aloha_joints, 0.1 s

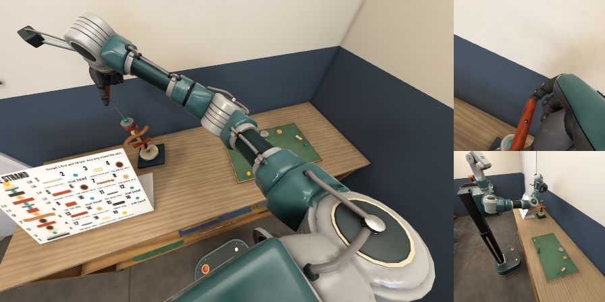R joints 76 3 -48 69 36 -83 60, 702 113 388, 6 35 -93, 99 -10 3, 53, tips 15 -1 124, 15 90 125, 6 44 66, -10 42 59, -22 40 54. Torso joints 727. Base. Head -28 55. Camera 119 -35 688, 51 -27 -82, -46 -89 0
[1.328, 0.057, -0.844, 1.211, 0.632, -1.444, 1.042, 0.55, 0.015, -0.001, 0.124, 0.015, 0.090, 0.125, 0.006, 0.044, 0.066, -0.010, 0.042, 0.059, -0.022, 0.040, 0.054, 0.727, 0.000, 0.000, 0.000, -0.481, 0.955]

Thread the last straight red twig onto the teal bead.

[1.299, 0.061, -0.852, 1.216, 0.618, -1.421, 1.045, 0.40, 0.016, 0.006, 0.125, 0.015, 0.084, 0.126, 0.006, 0.044, 0.066, -0.011, 0.042, 0.059, -0.021, 0.040, 0.053, 0.727, 0.000, 0.000, 0.000, -0.480, 0.955]
